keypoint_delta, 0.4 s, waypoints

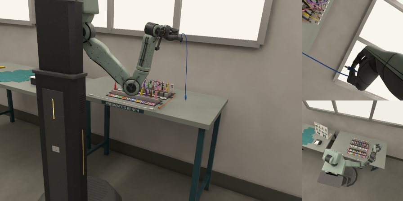R 198 84 1553, 96 17 23, -22 -8 97, 0, tips 23 42 129, 25 66 131, 8 55 75, -13 52 67. Base. Camera 1400, 2 31 95, 100 -7 0

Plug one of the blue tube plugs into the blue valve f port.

R498498494500500501500500501t501508497i502491495m500500500r500500500 B419500500
